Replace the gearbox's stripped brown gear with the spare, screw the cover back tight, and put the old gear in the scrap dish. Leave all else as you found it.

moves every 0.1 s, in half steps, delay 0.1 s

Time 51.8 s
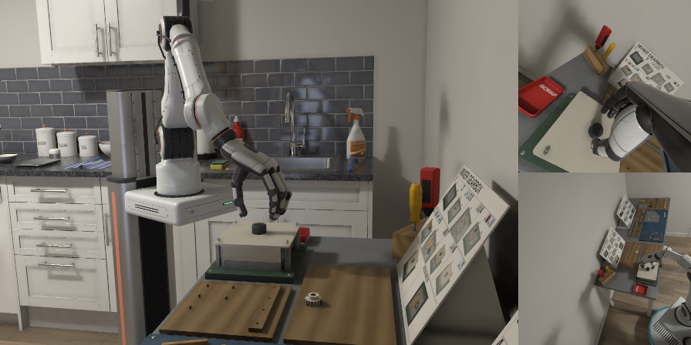C510 R497577581500600500598500479064t521524676i529609678m505609678r483609673l461612655e435458666

R496538500
R496546500m500495500r500495500l500495500
R498536500t500503500i500496500m500495500r500495500l500495500
R498520500t500503500i500496500m500495500r500495500l500495500
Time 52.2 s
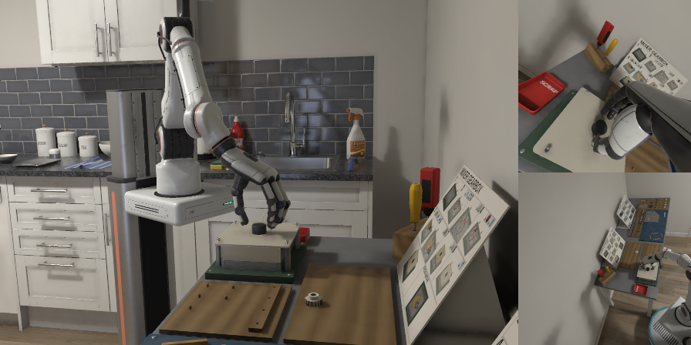C510 R497584581500600501598500480055t521528676i529604678m505604678r483604673l461608655e436459662

R498506502t500503500i500496500m500495500r500495500l500495500
Rt500503500i500496500m500495500r500495500l500495500
Rt500503500i500496500m500495500r500495500l500495500
Rt500503500i500496500m500495500r500495500l501495500
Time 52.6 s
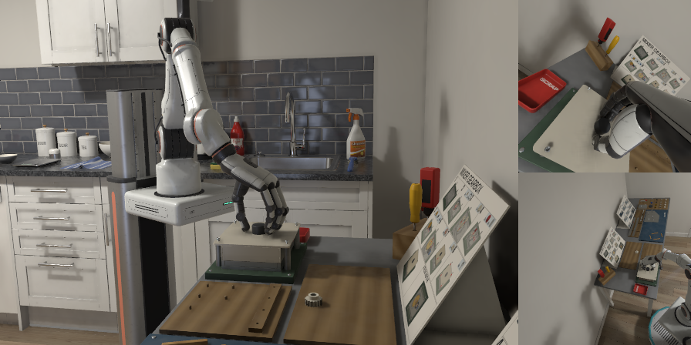C510 R497587581500600500598500479046t521531676i529600678m505598678r483598673l460601655e437460660

Rt500504500i500496500m500495500r500495500l501495500
Rt500504500i500496500m500495500r500495500l500495500
Rt500504500i500496500m500495500r500495500l500495500
Rt500504500i500496500m501500500r500495500l500495500
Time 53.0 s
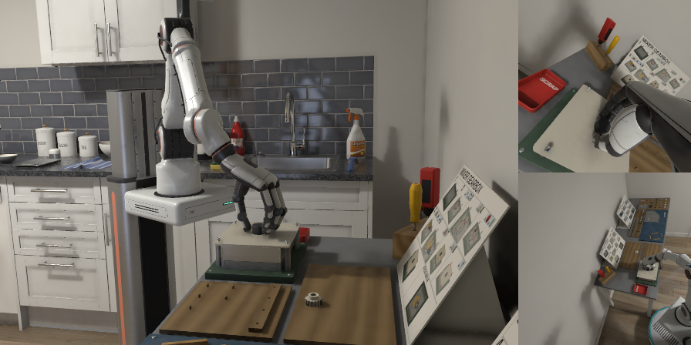C510 R497587581500600500598500479036t521536676i529594678m505592678r483592673l461595655e437460660

Rt500504500i500496500r500495500l500495500
Rt500504500i501500500r500495500l500495500
Rt500507499i500496499m500496499r500499500l500499500
Rt502522494i500488496m500491497
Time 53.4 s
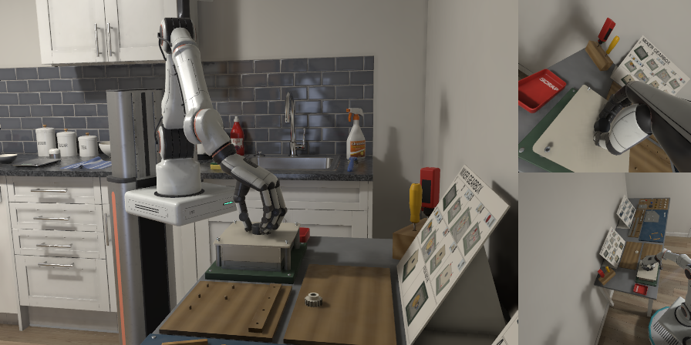C510 R497587581500600500598500479032t522539677i530592678m506592678r483585673l461588655e437460660

Rt503535487i499480493m500487495
Rt504538486i499479493
Rt504538486i499479493m500486495r500499500l500499500
Rt504537486
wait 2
R500494500
R500486500
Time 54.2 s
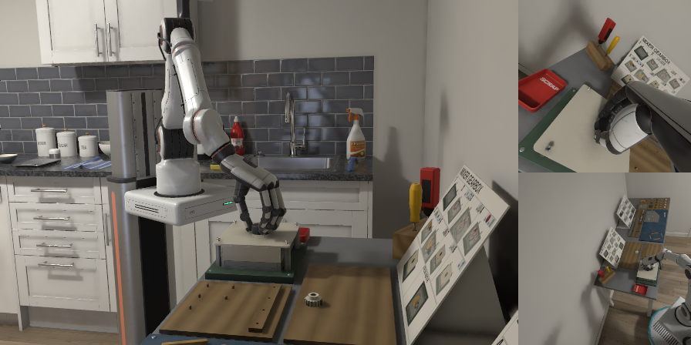C510 R497587581500600500598500480027t522542676i531590678m505591678r483585673l461588655e437460660

R500478500
R500472502
R500478502
R498484502
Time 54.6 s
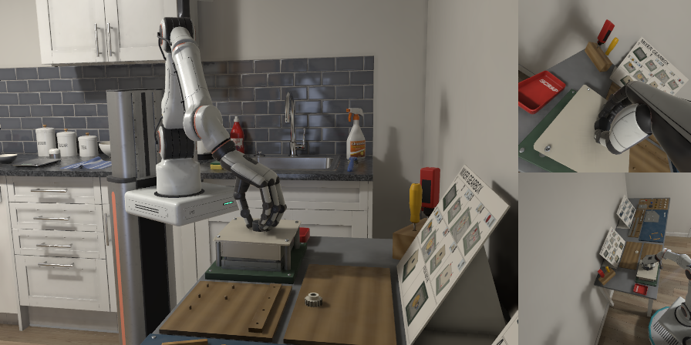C510 R497584581500600500598500479027t522543676i531591678m505591678r483585673l461588655e436459662

hold
hold
R500494500
hold
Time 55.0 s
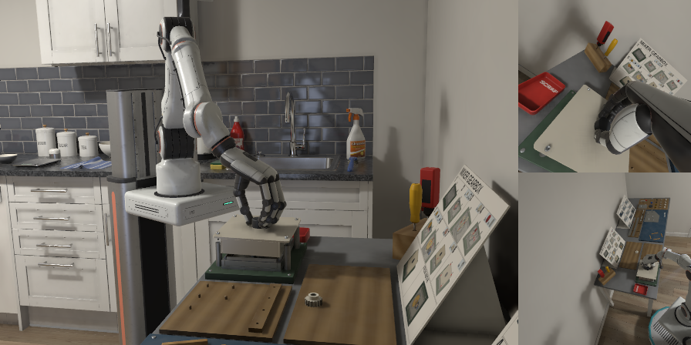C510 R497583581500600500598500479027t522543676i531591678m505591678r483585673l461588655e436459663

hold
R500490502
R500468502
R500446500
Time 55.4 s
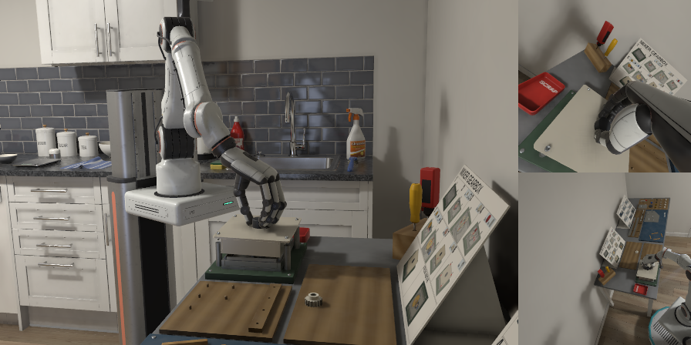C510 R497582581500600500598500479027t522543676i531591678m505591678r483585673l461588655e436459663

R511436491498498500500
R528444481i498478492m502485494
R556468464
R578494450
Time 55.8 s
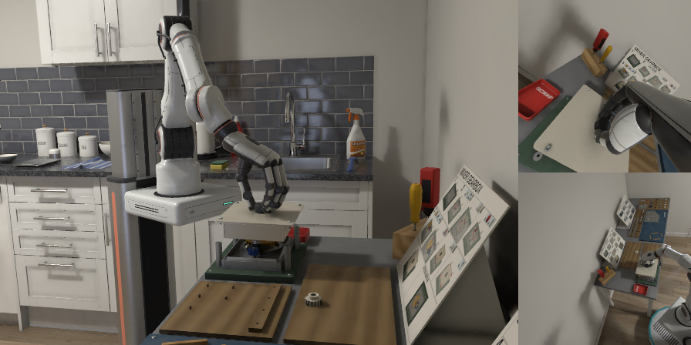C510 R500571578500600499598500480027t522543676i531591678m505591678r483585673l461588655e435458666

R587506441
R589504439
R589504441
R589504441
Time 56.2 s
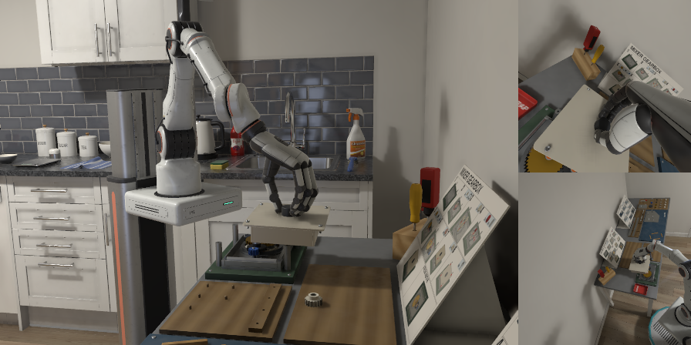C510 R518572567499600501598502480027t522543676i531591678m506591678r483585673l461588655e444464653

R589504439
R589506439
R580514447
R570526453
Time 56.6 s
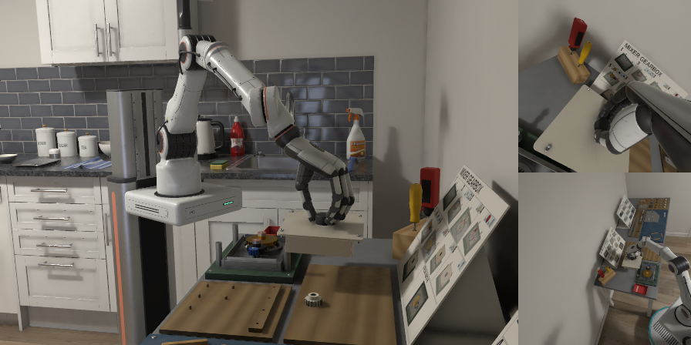C510 R538575554498600501598502480027t522543676i531591678m506591678r483585673l461588655e456476639

R543542471
R519554488
R504556498
R498548500
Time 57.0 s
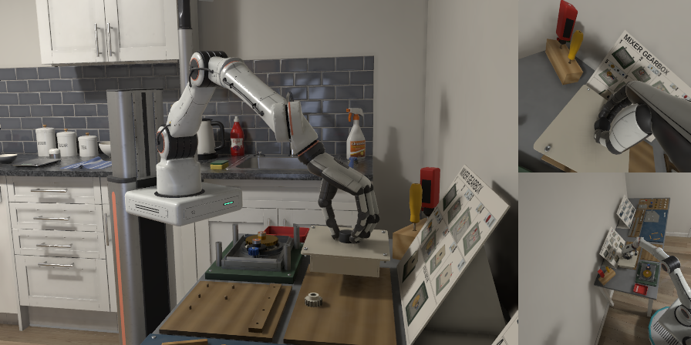C510 R549584547499600501598502480027t522543676i531591678m506591678r483585673l461588655e463486631

R496536500
R498524500
R500508502
R498498502
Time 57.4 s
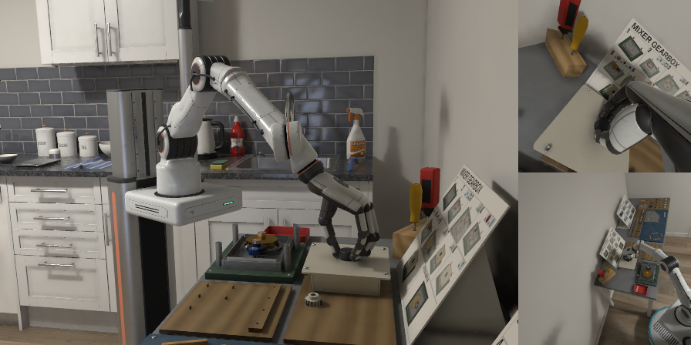C510 R549594547500600500598500480027t522543676i531591678m506591678r483585673l461588655e464489629

hold
hold
R500500502t502528491i498483495m501488496
Rt501509498i499494499m500496499
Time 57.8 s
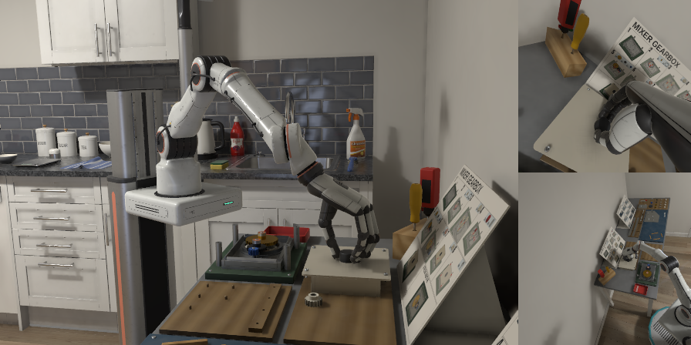C510 R549595547500600500598500480027t522543676i531591678m506591678r483585673l461588655e464489629

Rt500499500i500501500m500501500
R498498502i500501500m500501500r500502500l500502500
Rt500499500i500502500m500502500r500503500l500503500
R498492502t500499500i500502500m500502500r500504500l500504500
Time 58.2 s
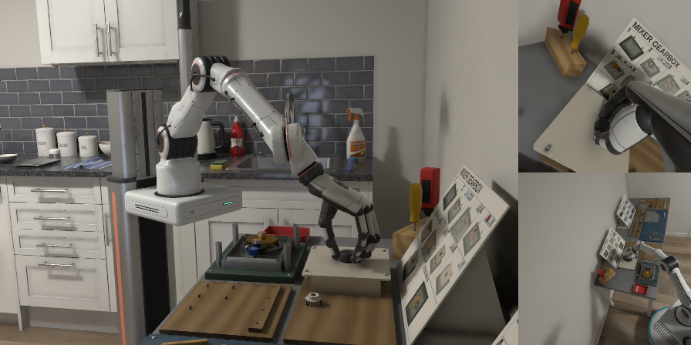C510 R549595547500600499598500480031t522540676i530592678m506592679r483585673l461588655e464489629

R498470502t500495500i500506500m500506500r500507500l500507500
R498444502t500489500i500512500m500511499r500516500l501514500
R498430502500500500500t500485500i500516500m500514499r500518500l500517500
R500434502i500511500m500511499r500514500l500516500
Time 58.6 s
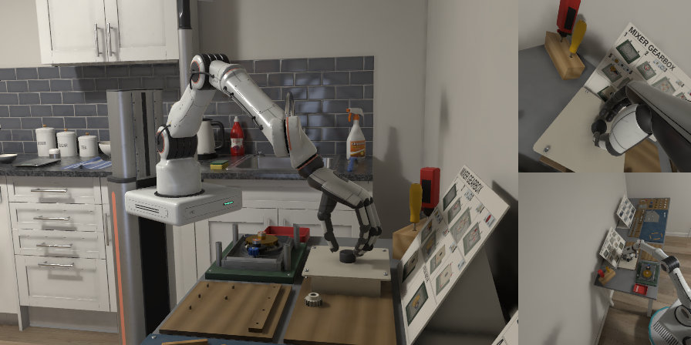C510 R549589547500600499598500480043t522535676i530599678m506599678r483594673l461597655e463487631

R500458502t499494500i499504500r500508500
hold
hold
hold
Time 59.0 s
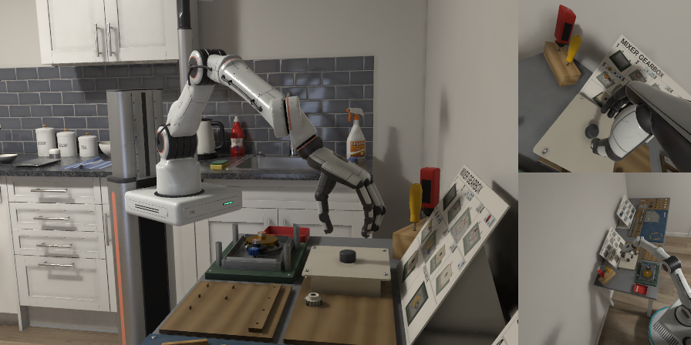C510 R549579547500600500598500480065t521524676i530609678m506610678r483609673l461613655e462485633

Ri500501500
Rt500496501i501506501m500502501r500499499
Rt500484502i502518502m501512502r500480492l501492500
Rt500471501i503530501m502526502r502453465l506463488
Rt500468498i503530498m503533500r503451438l509443458
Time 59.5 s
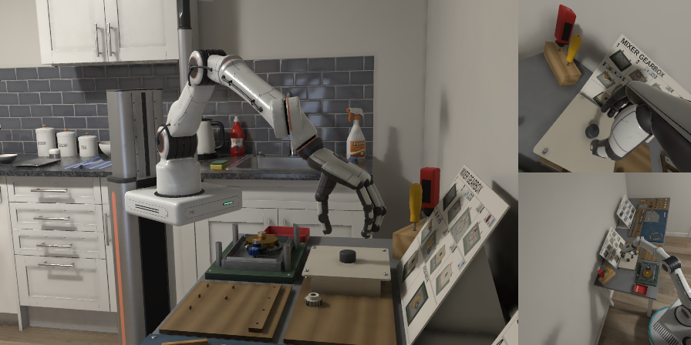C510 R549580547500600500598500480076t521518678i530617679m506614679r483604671l461611655e462485632

Rt500477497i502516498m502526498r503473435l507456437
Ri501508498r501494460l503483446
Rl500499473
Ri500503499l501501492
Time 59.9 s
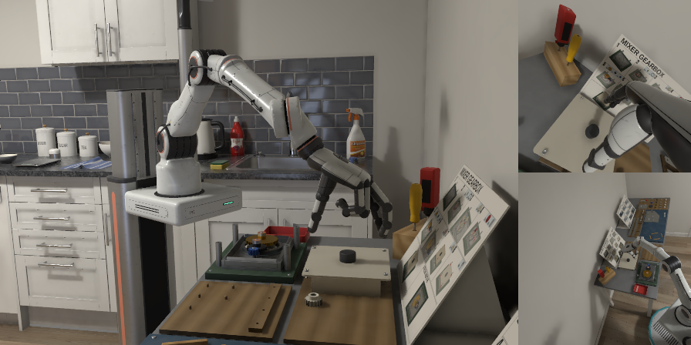C510 R549580547500600500598500480136t521485675i533646678m508648678r486557598l470554594e462485632

R496498504t500504501i500497500m501497500r500500498l501500497
R480500518t500510501i500490501m501491500
R460502534t500515501i500487500m500488500
R440504550t500514500i500488500m500488500
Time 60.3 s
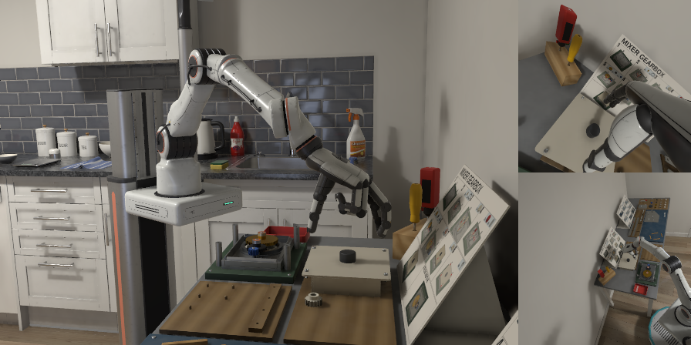C510 R547580548500600500598500480133t521489676i533643678m509645678r486557594l470555585e461483634

R427506560t500512500i500489500m500488500
R423508564t500512500i500487500m500488500
R422508566t500508500i500495500m500488500
R420508566t500505500i500495500m500495500
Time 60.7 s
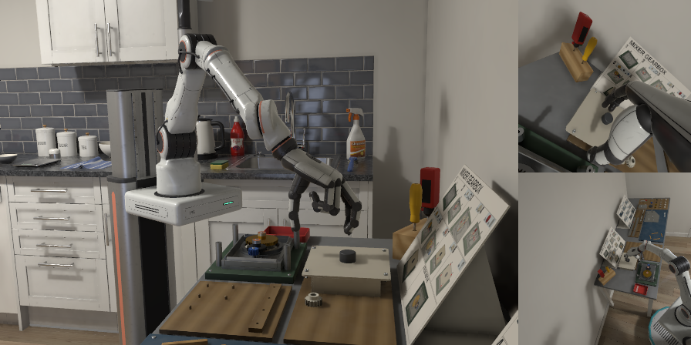C510 R533581560501600499598499480099t521507676i533626678m509629678r486557594l470555585e453472643

R420508566t501500500i500499500m500500501
R422510566t501506500i500495500m500499500r500501498l500501499
R424510566t500501500i500498500m500498500r500501500l500501500
R424508564t500506500i500497500m500496499r500500499l500500499
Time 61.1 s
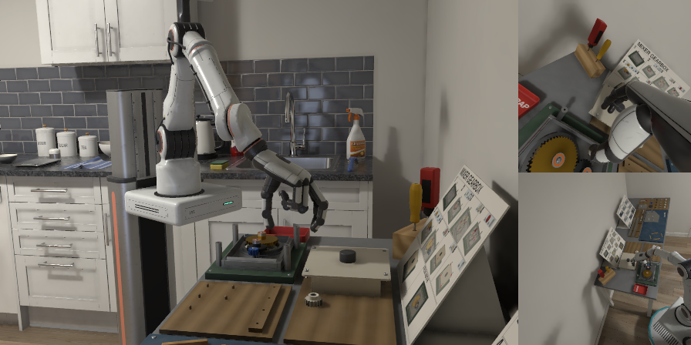C510 R516584573501600499598499480090t522512676i533622678m509624678r486557594l470555585e444463654

R429508561t500498500i500501500m500499500r500500501l501500500
R442506548t500498500
R458504534
R478502518
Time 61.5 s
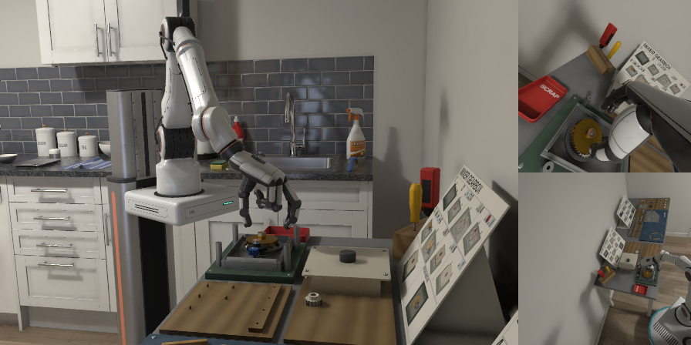C510 R501585586501600499598499480086t522513676i533621678m509621678r486557594l470556584e437458665

hold
hold
hold
hold
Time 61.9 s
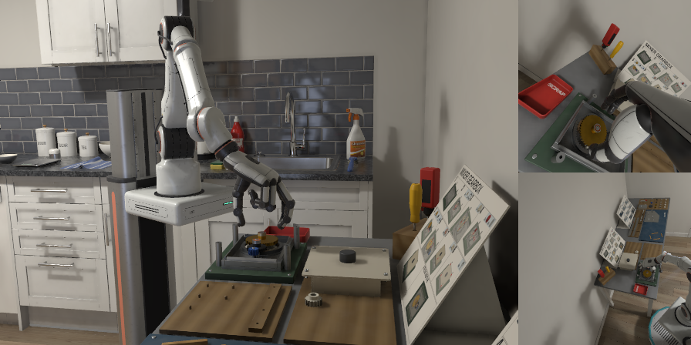C510 R498586588500600500598500480087t521512676i533621678m509621678r486557594l470556584e436458666

hold
hold
R498514500
R498530500
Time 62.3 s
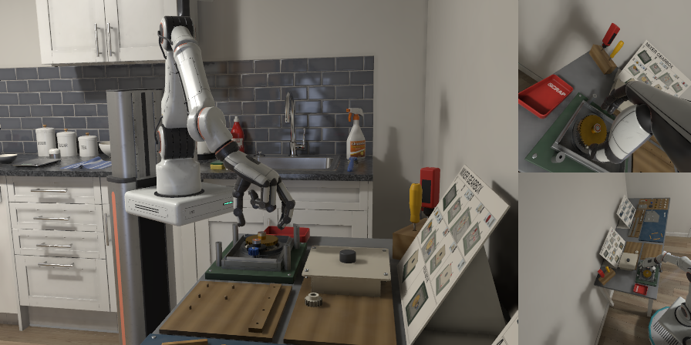C510 R498586588500600500598500480087t521512676i533621678m509621678r486557594l470556584e436458666

R498538500
R498538500
R500534500
R500528502
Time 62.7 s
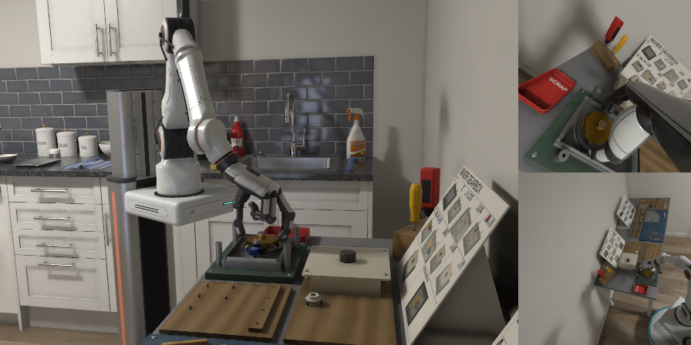C510 R498594588500600500598500480087t521512676i533621678m509621678r486557594l470556584e438460661

R498514502
R498504502
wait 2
Rt500506500i500494500m500494500
Rt500512500i500489500m500489500
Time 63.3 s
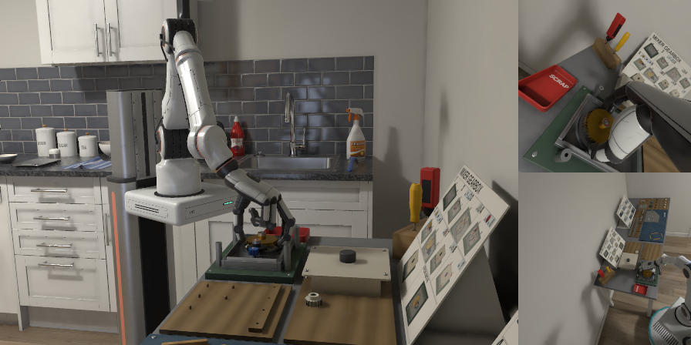C510 R498597588500600500598500480087t522512676i533621678m509621678r486557594l470556584e438461658

Rt500512500i500488500m500488500
Rt500503500i500501500m500500499r500500499
Rt501516498i499496499m500496498r500500497l500500498
Rt502529496i499489499m500490497r500500496l500500496
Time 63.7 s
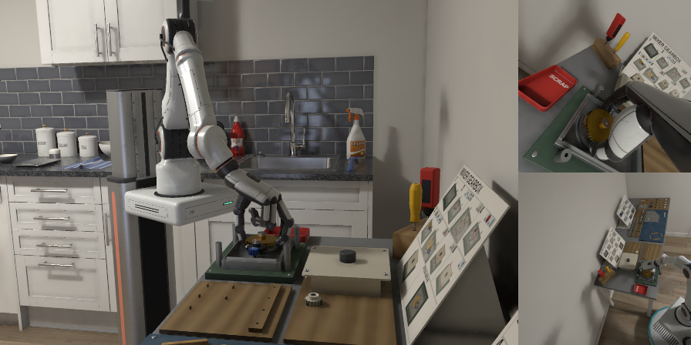C510 R498597588500600500598500480077t522517677i534615678m509615678r486557593l470556584e438461658

Rt502535494i499484498m499485497r500500496l501500496
Rt502533494r500500496l501501496
Rt502536493i498481497m500481496r500500496l501501496
Ri498481498r500501496
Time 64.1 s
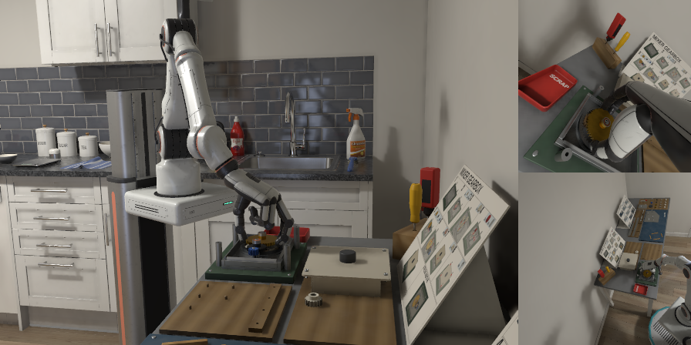C510 R498598588500600500598500480073t522520676i534614678m508615677r486557588l470557579e438461658

Rr500501496l500501497
hold
Rt502537493m500483497r500501496l500501497
R500490502
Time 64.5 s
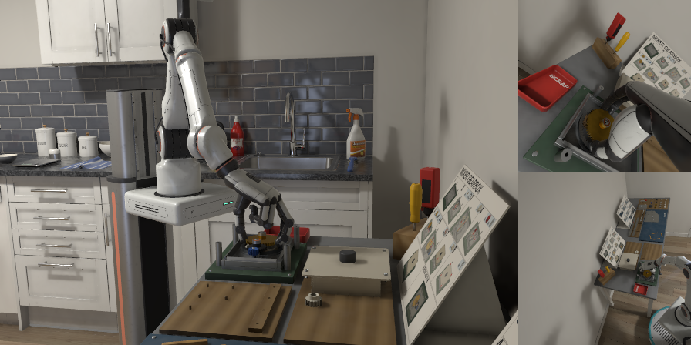C510 R498598588500600500598500480073t522519677i534614678m509614677r486558584l470558576e438461658

R500474502r499501497l500501497
R500460500
R500454500t503537493r499502498l500501499
R499450494
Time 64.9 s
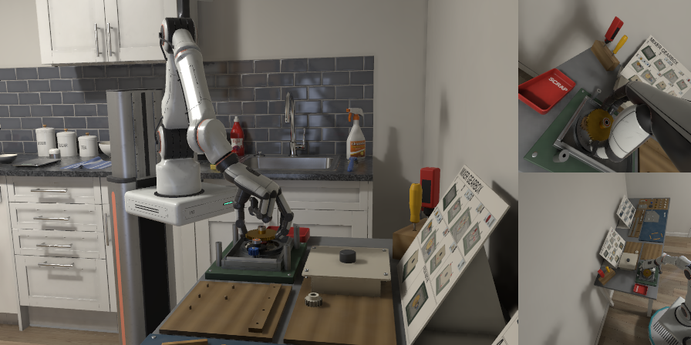C510 R498592588500600500598500480073t521519677i534614678m509614678r486559580l469559573e437459661

R498440482500502500500
R495446453500506500500
R493468421502508500500
R491490396502510500500
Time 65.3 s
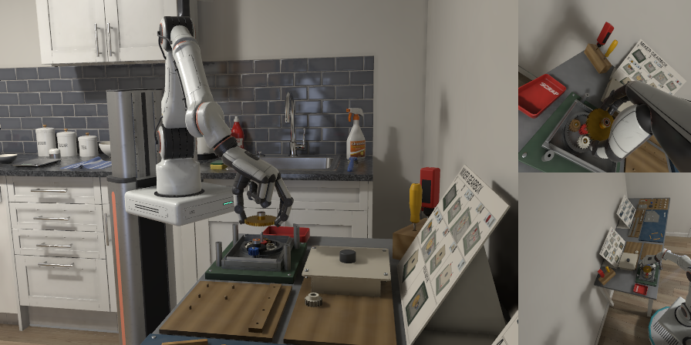C510 R498582581500600500597500477073t521519677i534614678m509614678r485560580l469559572e436458665

R492496392500512500500
R492496392498512500500
R494496395496512500500
R496502393496512500500
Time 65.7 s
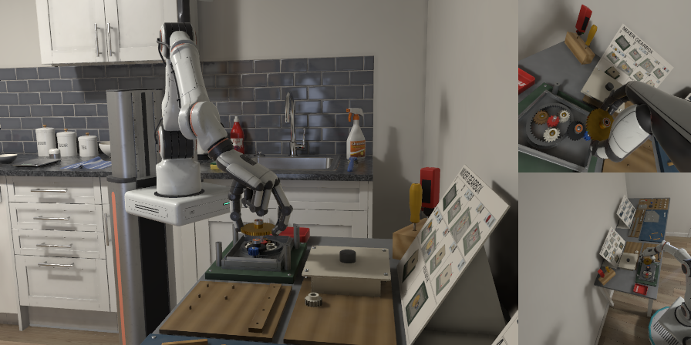C510 R496582557500600501595501470073t521519677i534614678m509614678r485560580l469559572e438464650

R500504395496512500500
R500508395496514500500
R501510396496514500500
R503512396496512500500
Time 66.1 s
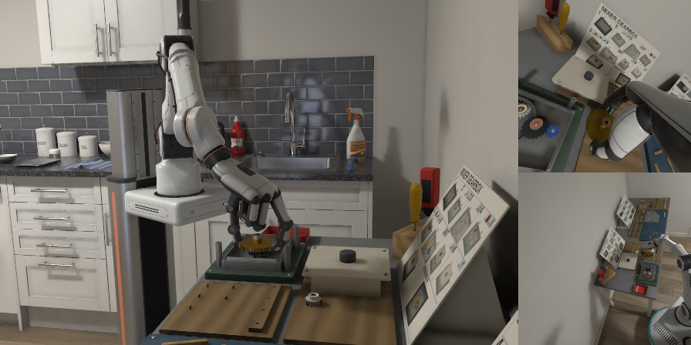C510 R496584534499600502592501460073t521519677i534614678m509614678r485560580l469559572e440475635

R506512394496512500500
R505514396496514498500
R505514398494514497500
R503524416494512499500
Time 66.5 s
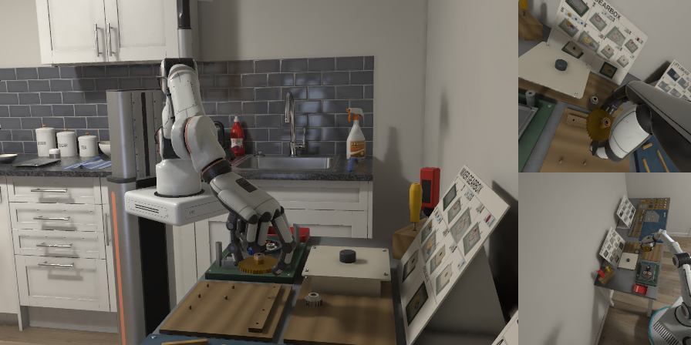C510 R497588511500600503588502452073t521519677i534614678m509614678r485560580l469559572e443491619

R504538444494508499500
R503550470
R501552488
R500542498
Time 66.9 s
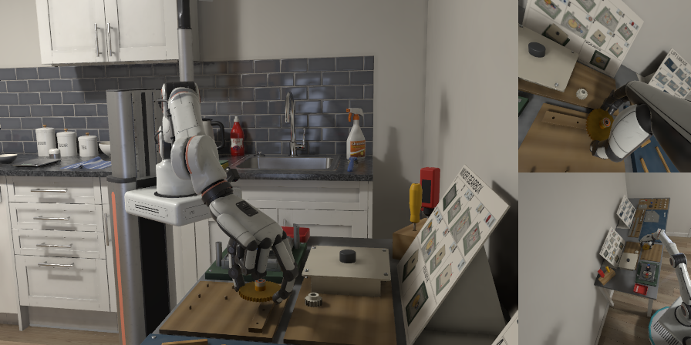C510 R498598500499600502585501448073t521519677i534614678m509614678r485560580l469560572e444507610

R502528502
R502514502
hold
hold
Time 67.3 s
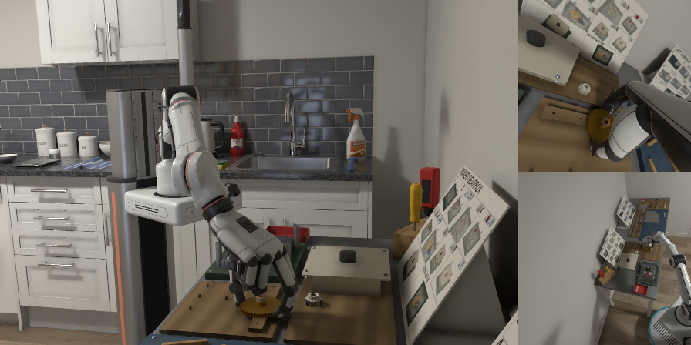C510 R498605500500600500585500448073t521519677i534614678m509614678r485560580l469559572e444510609

hold
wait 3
R502494504
hold
R500494504
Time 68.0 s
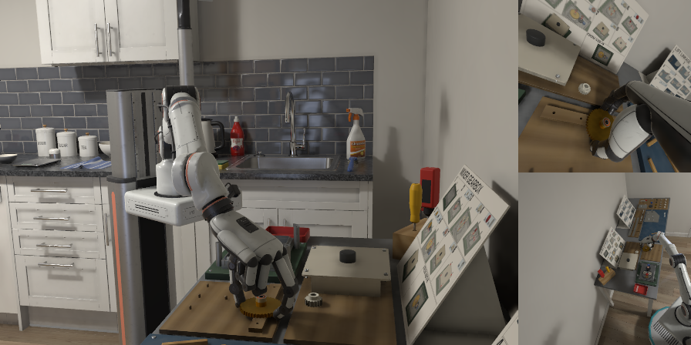C510 R498605500500600500585500448073t521519677i534614678m509614678r485560580l469559572e444509609

Rt504537493r500502499
hold
R500496504t503528495i498486498m500487497r500501500
Rt500510499i499495499m500496499r500499500
R500494502t499500500i500501500m500501500
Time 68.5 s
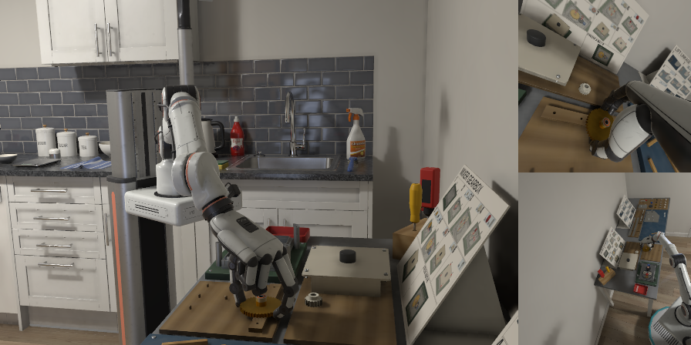C510 R498605500500600500585500448073t522519677i534614678m509614678r486561579l469560572e444509609

R500492502t499499500i500501500m500501500
R500488502t499499500i500502500m500502500
R500472504t500498500i500502500m500502500
R500456504t500494500i500505500m500505500r500499502l500499502
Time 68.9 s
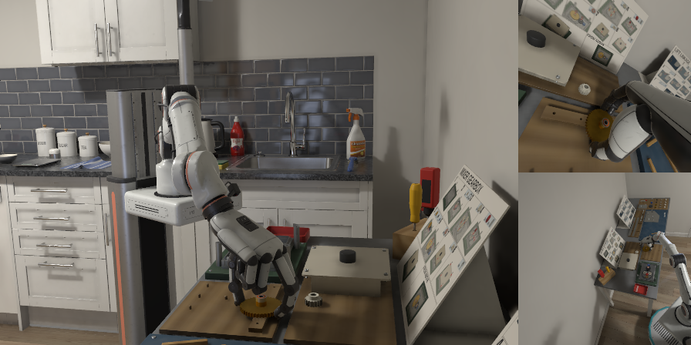C510 R498604500500600500585500448078t522516677i534616678m509616678r486560579l469560572e444509610

R500444504i500505500m500505500r500496504l500500504
R500446502t500496500i500503500m500503500r500498509l500499505
R502464502t500499500r500499506l502496506
R500488504t500501500r500500504l501497507
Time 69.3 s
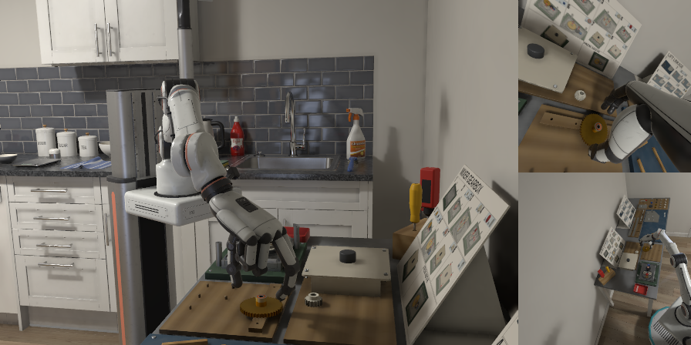C510 R498593500500600499585500448089t521511677i534621678m509621678r486557584l468559576e444505611

Rt500501500r500500503
Rr500500503
Rr500500503l501500502
Rt500497500i499504501m499493498
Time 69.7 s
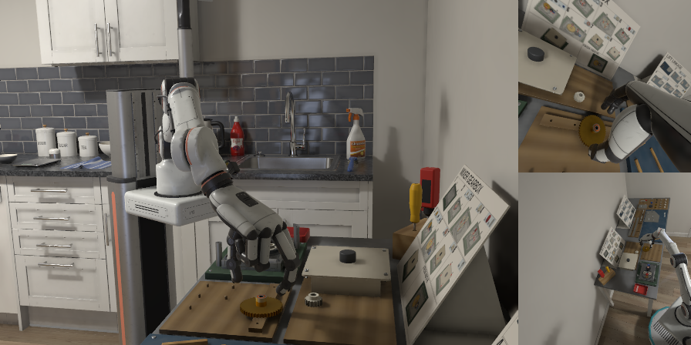C510 R498592500500600500585500448088t521512677i534621678m509621678r486557590l469556583e444504612

Rt500489501i495513501m498473485r500501502
Rt500480500i492517501m498447457r500500502
Rt500478499i491521498m500452437
Rt500484498i493514497m501473447
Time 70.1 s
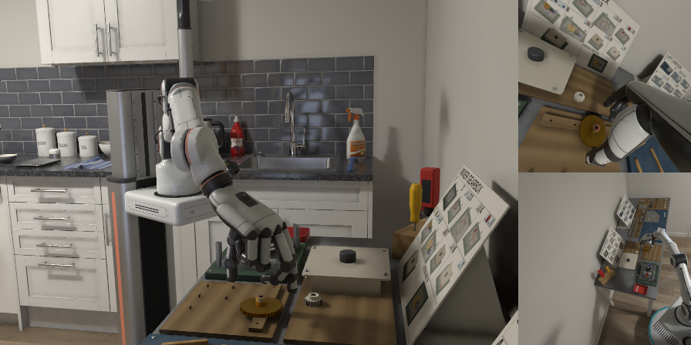C510 R498592500500600500585500448090t521496677i527638679m507577648r486557593l470556584e444504612

Ri497508497
Ri498502499m501499491
hold
hold
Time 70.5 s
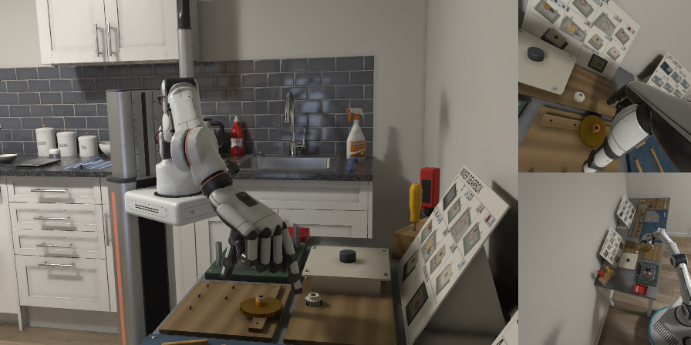C510 R498592500500600500585500448099t521484675i522649676m509562606r486557593l470556584e444504612

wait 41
R500494522500496500500t500509501i500488502
R501492544500490500500t500515501i500483502
R503488563500486500500t500515501i500484501
R502488575500484500500t500512500i500488500
